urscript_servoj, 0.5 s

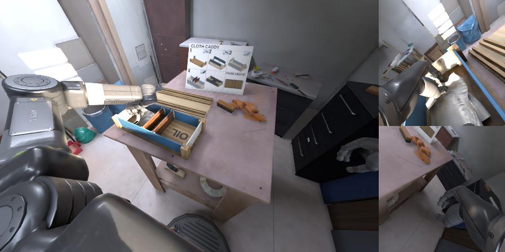R joints 121 75 -118 114 79 -54 30, 465 -331 131, 0 -1 -100, 97 23 0, 21, tips 15 29 124, 24 64 125, 7 65 125, -10 40 66, -21 39 60. L joints 107 67 -125 98 53 -93 124, 439 530 37, 1 16 -99, -4 -99 -16, 0, tips 15 -34 125, 24 -48 125, 7 -49 126, -10 -43 56, -22 -42 51. Torso joints 299. Base. Head 26 45. Camera 81 35 510, 61 31 -73, 43 -90 -2
servoj([2.1126, 1.3133, -2.0632, 1.9953, 1.3719, -0.9387, 0.5205]) # right
rq_move(200) # right
set_thumb([0.015, 0.029, 0.124]) # right
set_index([0.024, 0.064, 0.125]) # right
set_middle([0.007, 0.065, 0.125]) # right
set_ring([-0.010, 0.040, 0.066]) # right
set_little([-0.021, 0.039, 0.060]) # right
servoj([1.8677, 1.1613, -2.1847, 1.7153, 0.9287, -1.6153, 2.1704]) # left
rq_move(255) # left
set_thumb([0.015, -0.034, 0.125]) # left
set_index([0.024, -0.048, 0.125]) # left
set_middle([0.007, -0.049, 0.126]) # left
set_ring([-0.010, -0.043, 0.056]) # left
set_little([-0.022, -0.042, 0.051]) # left
set_torso([0.299])
set_base([0.000, 0.000, 0.0000])
set_head([0.4483, 0.7860])

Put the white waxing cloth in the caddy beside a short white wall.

servoj([2.0190, 1.0754, -2.0495, 1.8976, 1.2999, -0.8770, 0.7175]) # right
rq_move(229) # right
set_thumb([0.015, 0.036, 0.123]) # right
set_index([0.024, 0.059, 0.125]) # right
set_middle([0.006, 0.058, 0.125]) # right
set_little([-0.021, 0.039, 0.059]) # right
servoj([1.8669, 1.1611, -2.1858, 1.7156, 0.9293, -1.6148, 2.1716]) # left
rq_move(208) # left
set_thumb([0.015, -0.030, 0.124]) # left
set_index([0.024, -0.064, 0.125]) # left
set_middle([0.006, -0.064, 0.125]) # left
set_ring([-0.010, -0.040, 0.065]) # left
set_little([-0.021, -0.040, 0.057]) # left
set_base([0.000, 0.000, 0.0001])
